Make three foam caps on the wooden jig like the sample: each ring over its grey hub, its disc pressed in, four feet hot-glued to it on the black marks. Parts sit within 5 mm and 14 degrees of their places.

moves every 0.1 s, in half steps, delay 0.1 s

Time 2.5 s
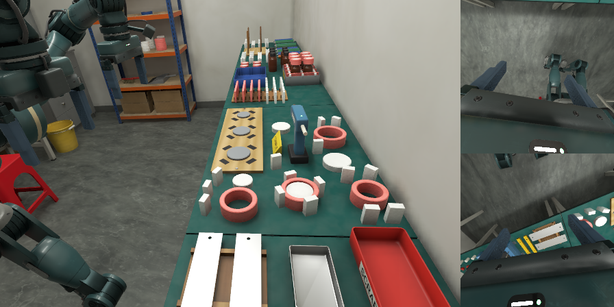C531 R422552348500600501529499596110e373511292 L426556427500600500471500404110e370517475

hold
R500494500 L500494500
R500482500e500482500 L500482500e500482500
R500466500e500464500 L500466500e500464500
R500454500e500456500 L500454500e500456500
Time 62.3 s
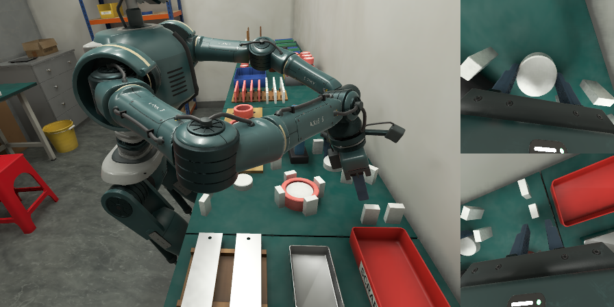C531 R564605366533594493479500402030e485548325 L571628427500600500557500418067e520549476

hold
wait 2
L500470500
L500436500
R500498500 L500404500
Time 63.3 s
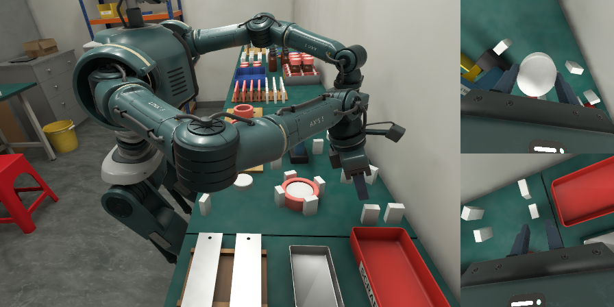C531 R564605366533594493479500402030e485548325 L571596427501600500557500418067e520528481

L484382504503500497500
L460394510503500497500
L435408517504500495500
L411434523504500495500
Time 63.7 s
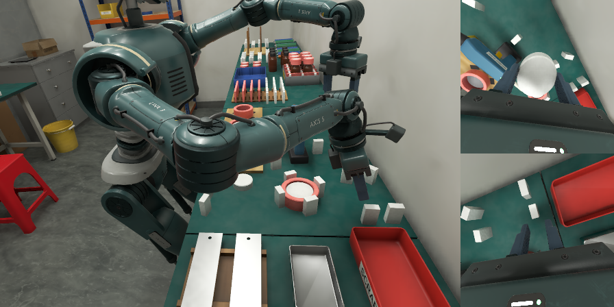C531 R564605366533594493479500402030e485548325 L563572430505600503557500418067e516511489

L393460526504500495500e469428566
L386480528505500497500e465438559
L384490528505500497500e465450550
L382492527503500497500e464456546
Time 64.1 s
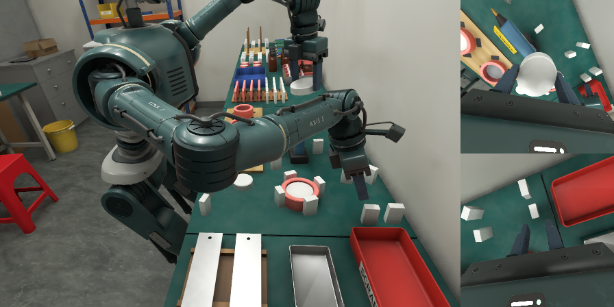C531 R564605366533594493479500402030e485548325 L539565436510599506557500418067e509497502

L380492529503500497500e463458542
L382492529502500499500e462462533
L382496529502500499500e462464525
L384508530505500497500e465468515
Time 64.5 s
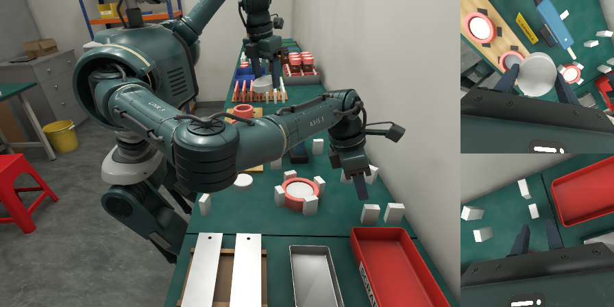C531 R564605366533594493479500402030e485548325 L513563443514599508556499417067e500488510

L391526527505500497500e472474503
L414562524e490486485
L441594519502498501500
L470614512
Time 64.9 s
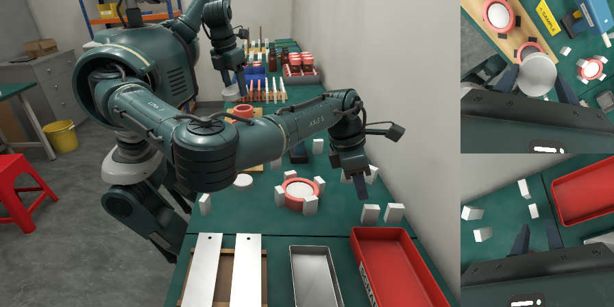C531 R564605367533594493479500402030e485548325 L494576448516598511557500418067e497485507

L492618506
L503618505
L505610504e534542431
L503588503
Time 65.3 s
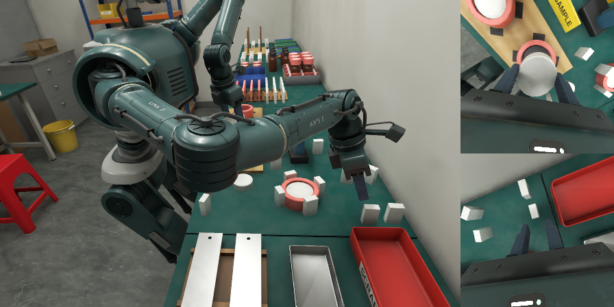C531 R564605367533594493479500402030e485548325 L493601450515598511557500418067e506493492

L502562501
L500532500
L500510500
hold
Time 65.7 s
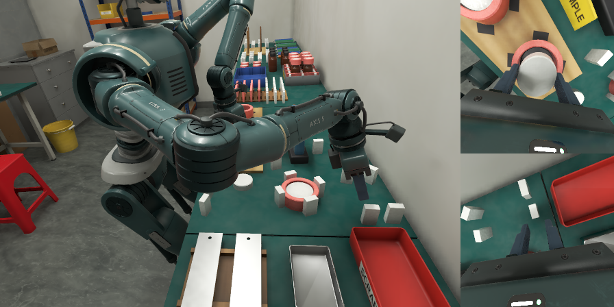C531 R564605367533594493479500402030e485548325 L493610450516598511557500418067e508498486

hold
L508502502
L513504504
L510506503
L503510503
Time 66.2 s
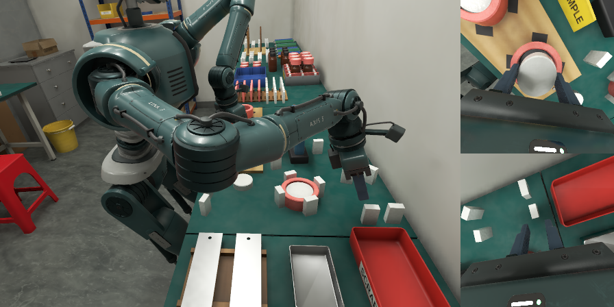C531 R564605367533594493479500402030e485548325 L495611450516598511557500418067e509499487

L500516500
L500518500
L498514499
L495508496499500502500
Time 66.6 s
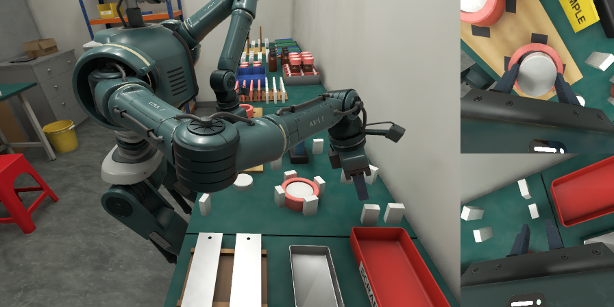C531 R564605366533594493479500402030e485548325 L495614450516598511557500418067e510501485

L497506497494500507500
L501508498490500514500
L501510498487500517500
L502508501487500517500
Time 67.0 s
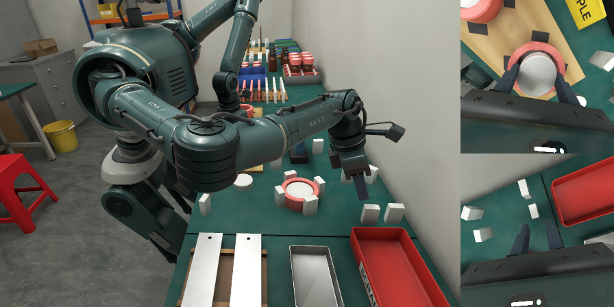C531 R564605367533594493479500402030e485548325 L495616450508599506557500418067e513504492

L502506501492500512500
L502502501496500507500
L502502501
hold
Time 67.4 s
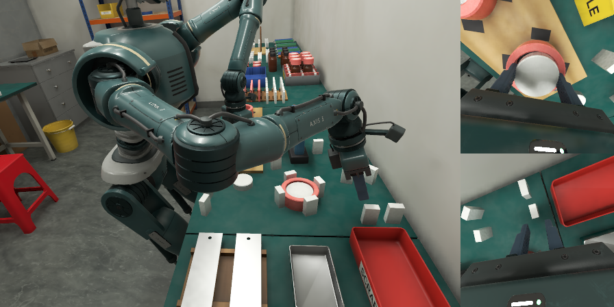C531 R564605366533594493479500402030e485548325 L495617450500600500557500418075e514506497

hold
hold
hold
L500500500500500500512
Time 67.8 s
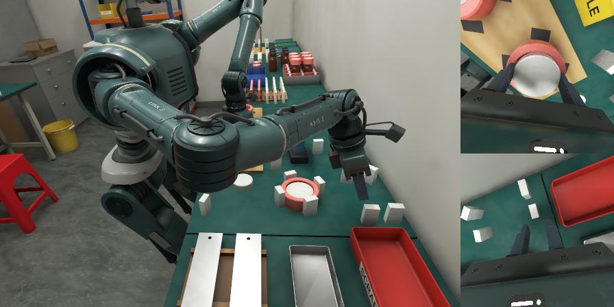C531 R564605366533594493479500402030e485548325 L495617450500600500557500418080e514506497

hold
hold
hold
L498494499e495490496
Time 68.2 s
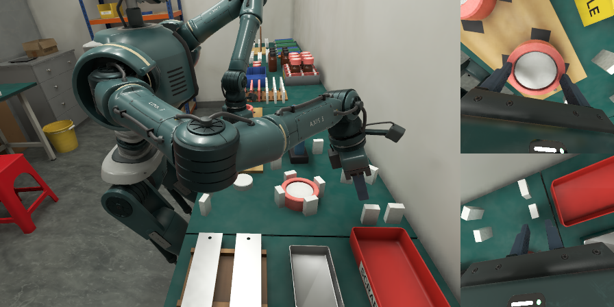C531 R564605366533594493479500402030e485548325 L495617450500600500557500418092e514506497

L497480497
L495476495
L497486497
hold
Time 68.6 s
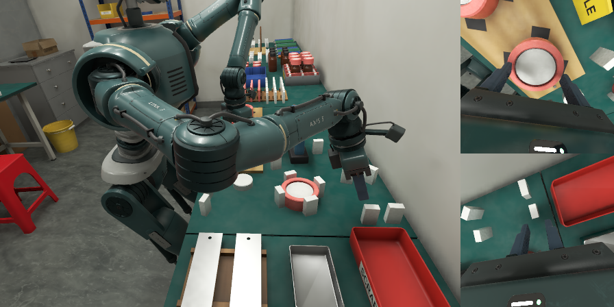C531 R564605366533594493479500402030e485548325 L494613449500600500557500418092e513503498

hold
L500500500500500500460
L500500500500500500460
L500500500500500500460
L500500500500500500466
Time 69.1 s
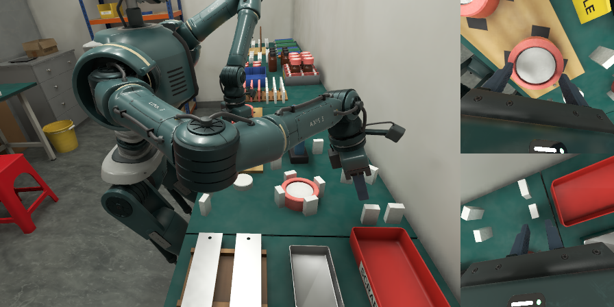C531 R564605366533594493479500402030e485548325 L494613449500600500557500418079e513503498

hold
hold
hold
hold
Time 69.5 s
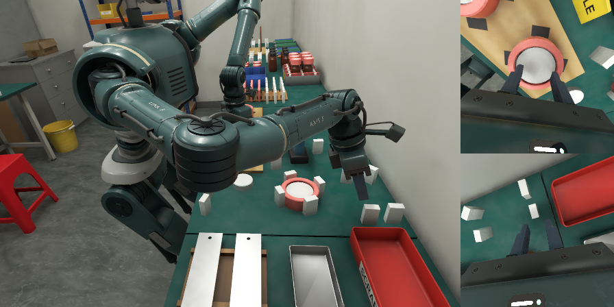C531 R564605366533594493479500402030e485548325 L494613449500600500557500418049e513503498

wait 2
L500514500
L499528502
L499528502
L500520500
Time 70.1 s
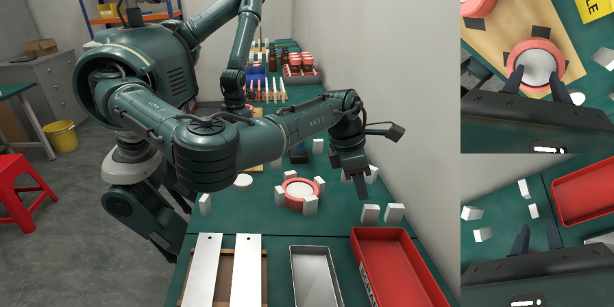C531 R564605366533594493479500402030e485548325 L494617450500600500557500418049e514506496

L500516500
L500516500
L502516501
hold
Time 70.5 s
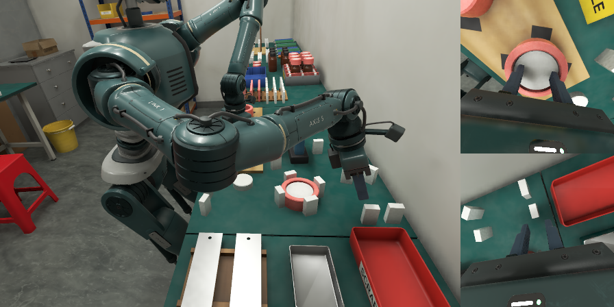C531 R564605366533594493479500402030e485548325 L494619450500600501557501418049e515507495

hold
hold
L500484500
L501452496498502499500
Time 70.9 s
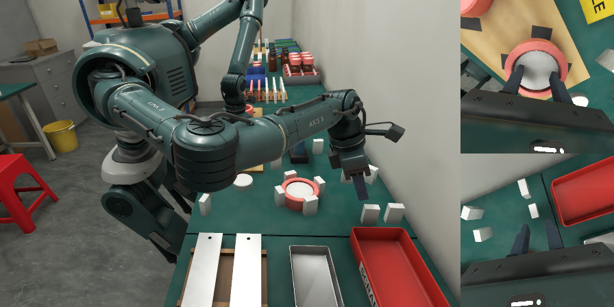C531 R564605366533594493479500402030e485548325 L494618450500600501557501418049e514506496

L502432471498514499500
L502436442498528499500e484474489
L505462410500544500500e498500449
L507490388500556500529e510530420
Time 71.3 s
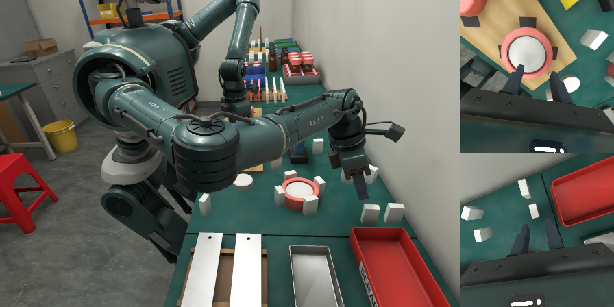C531 R564605367533594493479500402030e485548325 L495606438500600500539500408049e512502493

L506504383500560500500
L504506391498556499500
L503506409498544499500
L503504437499532498500
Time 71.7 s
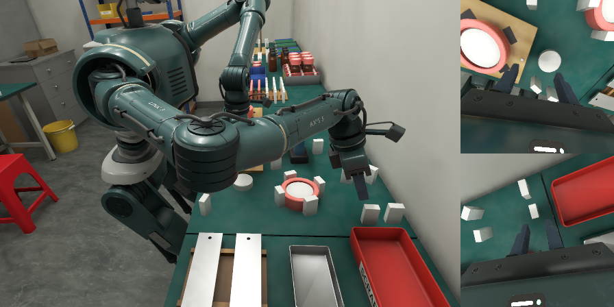C531 R564605366533594493479500402030e485548325 L496607414499600500498500400076e514512476

L503502468499518498500
L501500490
hold
hold
hold
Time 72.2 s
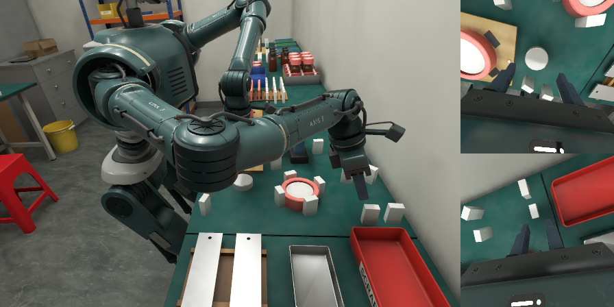C531 R564605366533594493479500402030e485548325 L496607410500600500490500400078e513514473

hold
L502502501
hold
L502500501
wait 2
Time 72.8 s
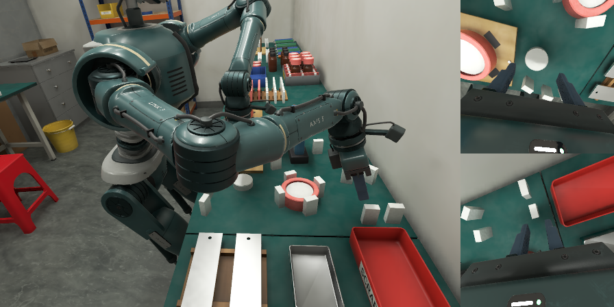C531 R564605366533594493479500402030e485548325 L497607410500600500491500400078e513514473

L498530501
L498560501
L499574502
L499572502e513560489
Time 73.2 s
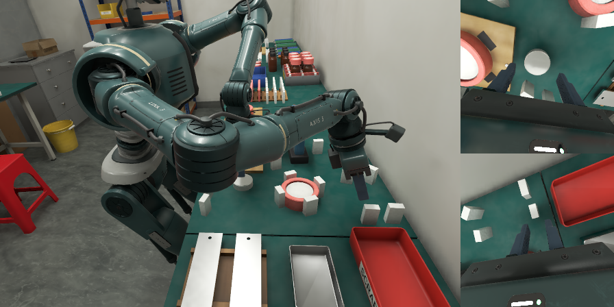C531 R564605366533594493479500402030e485548325 L496617410500600500491500400078e514520470

L500562500e517568499
L502544501500500500500e513556504
L500524500e507530504
hold
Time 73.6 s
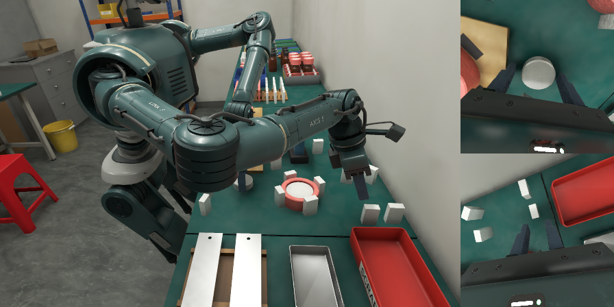C531 R564605367533594493479500402030e485548325 L496628410500600500490500400078e517531470

hold
hold
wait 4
L500500500502500501469
hold
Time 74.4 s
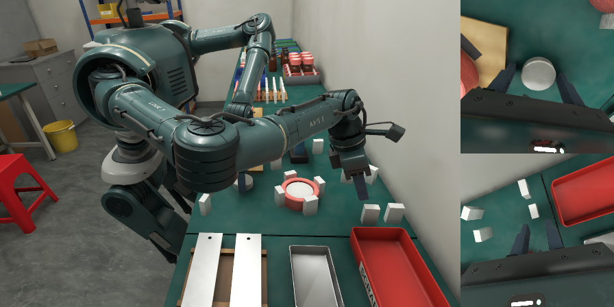C531 R564605366533594493479500402030e485548325 L496628410500600500490500400075e517531470

hold
hold
hold
hold
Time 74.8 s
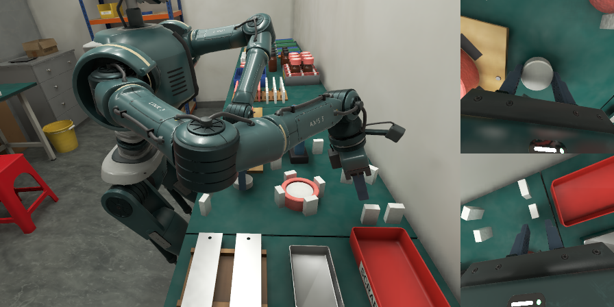C531 R564605366533594493479500402030e485548325 L496628410500600501490501400051e517531470

hold
hold
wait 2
L500470500
L500438500
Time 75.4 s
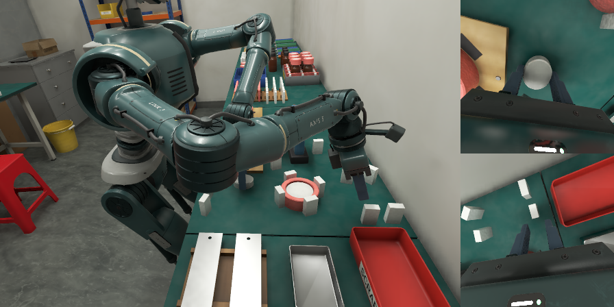C531 R564605366533594493479500402030e485548325 L496627410500600501490501400049e517530470

L500412506498498499500
L501404519498490499500
L504428553501472498500
L506462589501454496500e498444574
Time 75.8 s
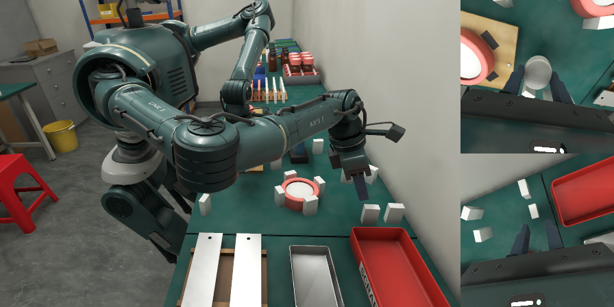C531 R564605366533594493479500402030e485548325 L496608413501600499497499400049e517518480

L511484607502444494500
L515496610504442493500
L515502608504442495500
L519502609504442495500e485474583
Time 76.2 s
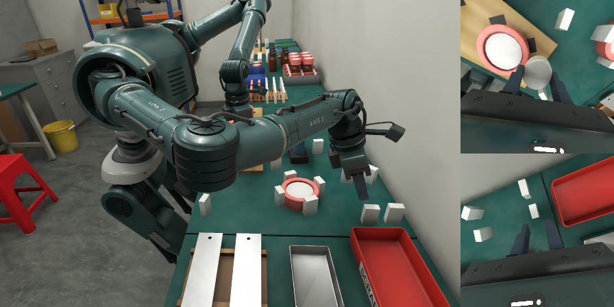C531 R564605366533594493479500402030e485548325 L499605437506600502538500407049e516509499

L524502608505442495500e481476582
L525500609505440495500e476482585
L527500611507440496500e472490592
L528500614507442496500e472524613
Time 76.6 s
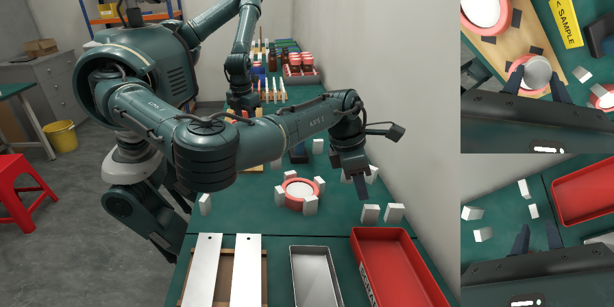C531 R564605366533594493479500402030e485548325 L504605461507599508575500434049e510505519

L529500620507442496500e464562642
L524502627507442496500e446582649
L518502634509442498500e422594644
L510500636511442499500e404592627
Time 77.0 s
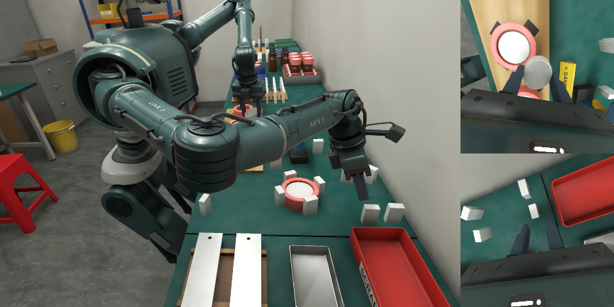C531 R564605367533594493479500402030e485548325 L509605488505599516596500473049e498522551

L493502637511442499500e385580607
L475502634510442501500e372570587
L462502622510444503500e371558566
L460506605508448502500
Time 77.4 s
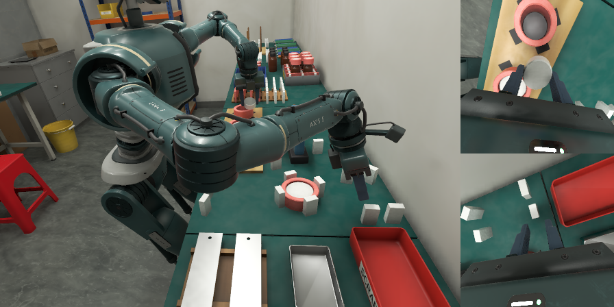C531 R564605367533594493479500402030e485548325 L506605517496597522598500518049e470537571

L475520574508462502500
L491530545506478502500
L500522523
hold
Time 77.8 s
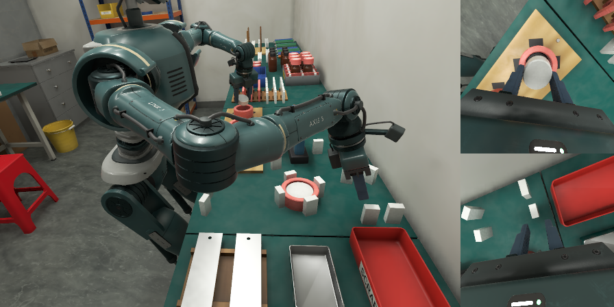C531 R564605366533594493479500402030e485548325 L501609531489596524591500541049e459543574

hold
hold
L502508499
L502516499
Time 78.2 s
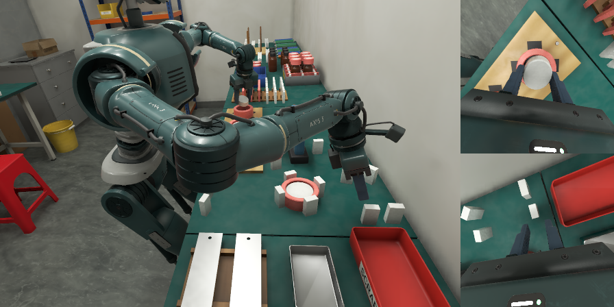C531 R564605366533594493479500402030e485548325 L501610531489596524591500541049e459543574

L500520500
L500520500
L501514496498500499500
L504508495496500499500
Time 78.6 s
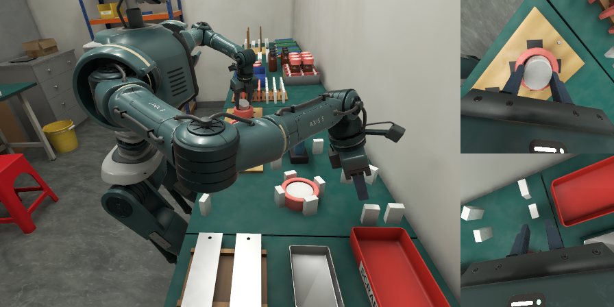C531 R564605366533594493479500402030e485548325 L502614531489596524591500541049e461543574

L503506497487500494500
L502508501478500490500
L499508504475500487500e427520509
L499506504475500487500e426514504
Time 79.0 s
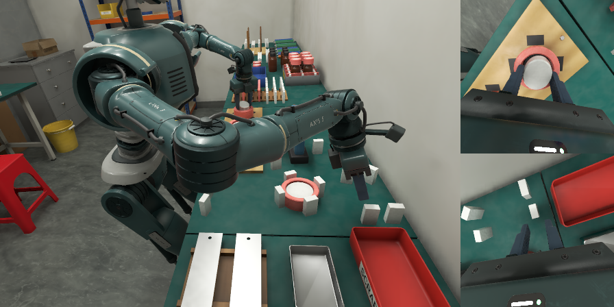C531 R564605367533594493479500402030e485548325 L502616531495599510591500541049e450546575

L499504504482500491500
L499502504491500495500
hold
hold
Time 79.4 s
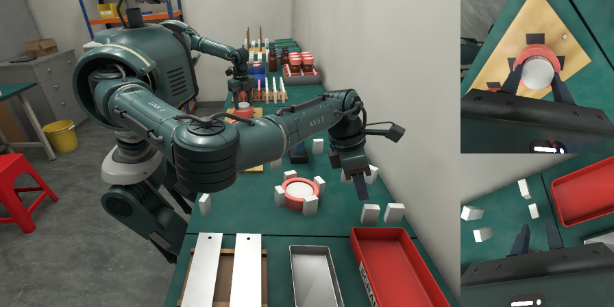C531 R564605366533594493479500402030e485548325 L502616531500600501591500541055e442547575

hold
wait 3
L499502502
hold
hold
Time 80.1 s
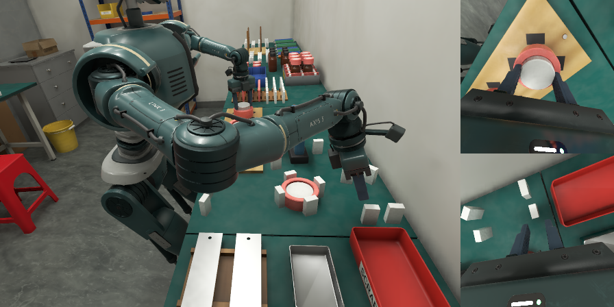C531 R564605366533594493479500402030e485548325 L501617531500600501591500541058e442547575

L499502502500500500510
hold
L499500502
hold
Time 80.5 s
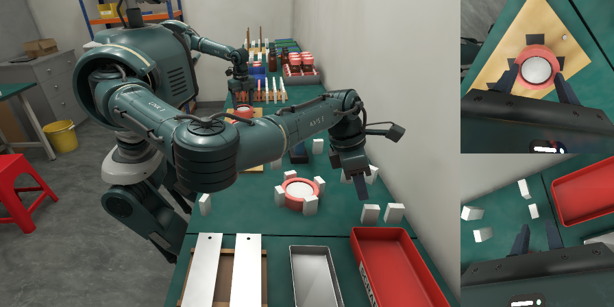C531 R564605367533594493479500402030e485548325 L501617531500600501591500541068e442547575

L500492500
L501478502
L501476502498500499460
L499488502498500499460
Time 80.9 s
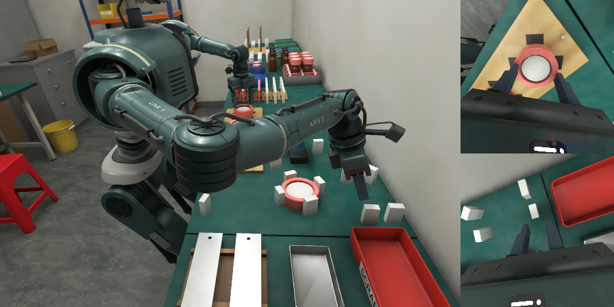C531 R564605366533594493479500402030e485548325 L502613532500600500591500541065e441547575

L500498500500500500460
hold
hold
hold
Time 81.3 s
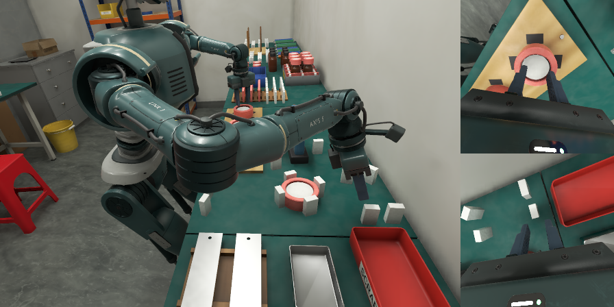C531 R564605366533594493479500402030e485548325 L502613532500600500591500541029e441548575

hold
hold
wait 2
L500514500
L500528500
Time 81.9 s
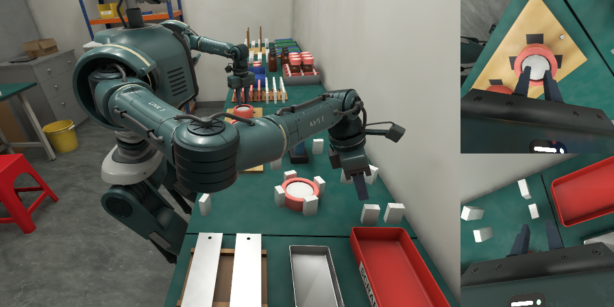C531 R564605366533594493479500402030e485548325 L501614532500600500591500541025e441547575

L500526500
L500518500
L500518500
L500516500
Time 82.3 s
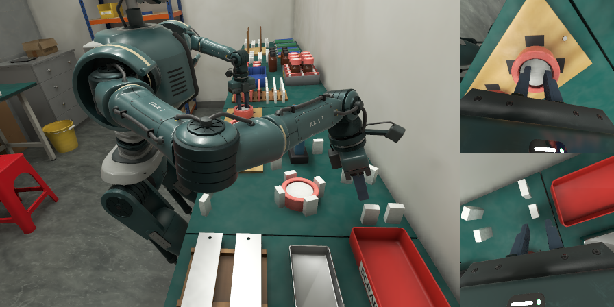C531 R564605366533594493479500402030e485548325 L501619532500600500591500541025e442547575

L500514500
L500514500
hold
hold
R516524502500494500500
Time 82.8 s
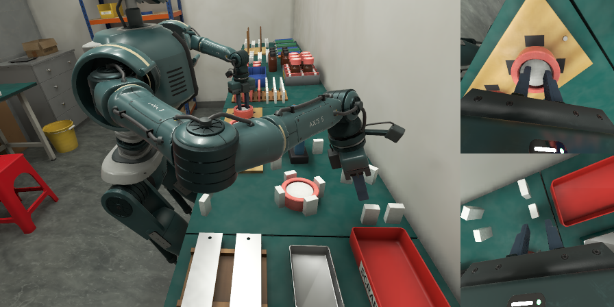C531 R564605366533594493479500402030e485548325 L501619532500600500591500541025e443547575

R529546502500490500500
R531558500500492500500
R525560499
R519554499500498500500
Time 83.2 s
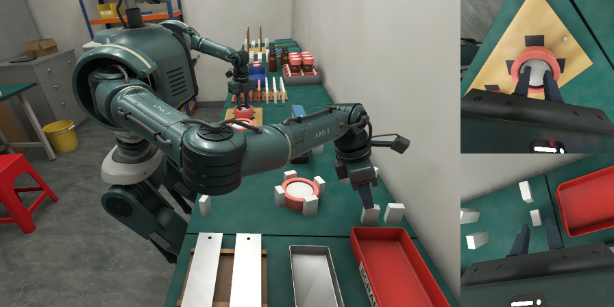C531 R569615366534594495484500401030e489553329 L501619532500600500591500541025e443547575

R515538498
R509518498
R504506501
hold
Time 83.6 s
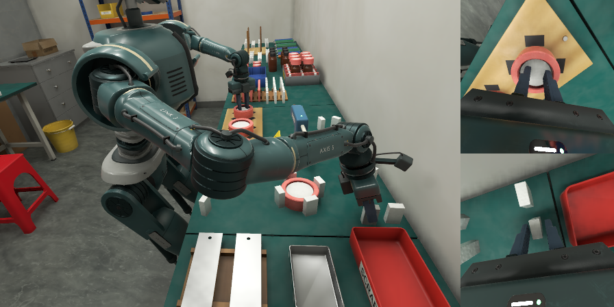C531 R572622366534594495485500401030e490556331 L501619532500600500591500541025e443547575

hold
R499500502500500500496
hold
R502500501500500500496
hold
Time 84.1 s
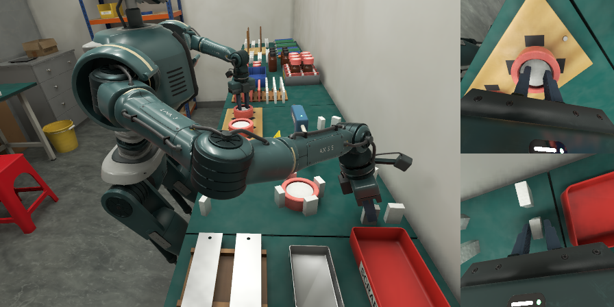C531 R571622366534594495485500401022e490556331 L502619532500600500591500541025e443547575

R502500501500500500496
hold
R499500502500500500496
hold
